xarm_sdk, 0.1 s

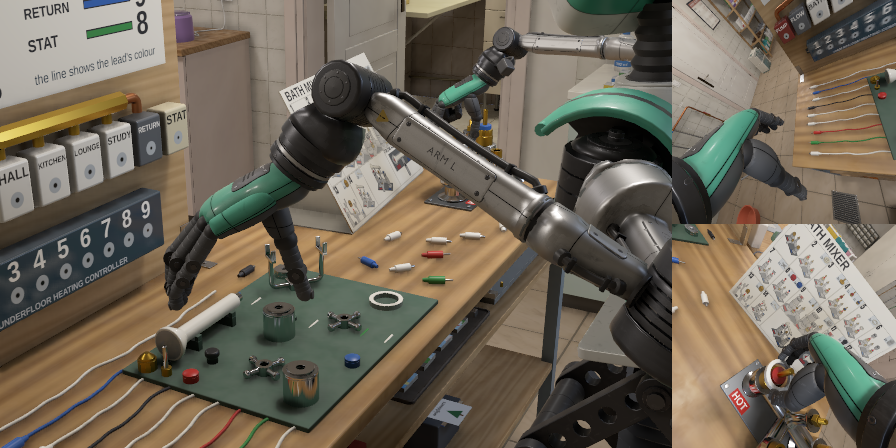R 508 -541 132, -1 -1 -100, 91 42 -1, 47, tips 15 16 125, 24 78 126, 6 78 125, -10 43 56, -22 42 51. L 312 494 273, 1 0 -100, -88 -47 -1, 96, tips 15 12 123, 21 -106 124, 4 -106 125, -13 -107 122, -28 -104 102. Base. Camera -152 1139 648, 46 -81 -36, -87 -49 0
right.set_servo_cartesian([508.1, -541.4, 132.3, -179.3, 0.5, 114.9])
right.set_gripper_position(419)
right.move_thumb(15.3, 15.6, 124.5)
right.move_index(23.8, 77.6, 125.6)
right.move_middle(6.0, 78.2, 125.2)
right.move_ring(-10.0, 42.8, 55.7)
right.move_little(-21.9, 41.6, 50.6)
left.set_servo_cartesian([311.8, 493.6, 273.5, -179.5, -0.3, -61.7])
left.set_gripper_position(850)
left.move_thumb(15.0, 12.0, 123.1)
left.move_index(21.1, -105.7, 124.2)
left.move_middle(4.0, -106.2, 125.3)
left.move_ring(-12.5, -106.9, 121.5)
left.move_little(-28.1, -104.4, 102.2)
base.move(0.0, 0.0, 0.0)

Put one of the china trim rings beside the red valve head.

right.set_servo_cartesian([508.2, -541.5, 119.0, -179.3, 0.5, 114.9])
right.set_gripper_position(290)
right.move_thumb(16.2, 27.4, 123.4)
right.move_index(23.5, 71.5, 124.2)
right.move_middle(6.0, 73.2, 124.4)
right.move_ring(-10.1, 43.1, 55.6)
right.move_little(-21.1, 40.8, 51.0)
left.set_servo_cartesian([312.0, 493.7, 273.4, -179.5, -0.3, -61.7])
base.move(-0.2, 0.1, 0.0)
